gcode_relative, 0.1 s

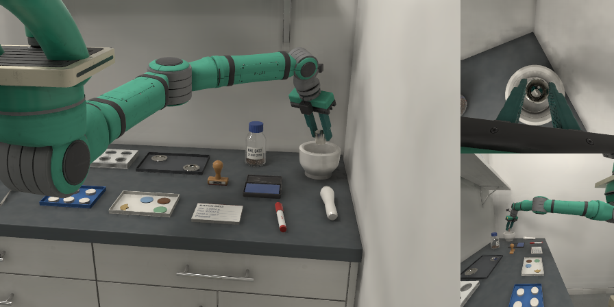R 811 -505 137, 40 -27 -88, -56 -83 0, 39. Camera -668 -412 644, 92 12 -37, 13 -99 0

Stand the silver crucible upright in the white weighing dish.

G91 G1 X0.0 Y-0.1 Z-3.4 A0.0 B0.0 C0.0 S29.9
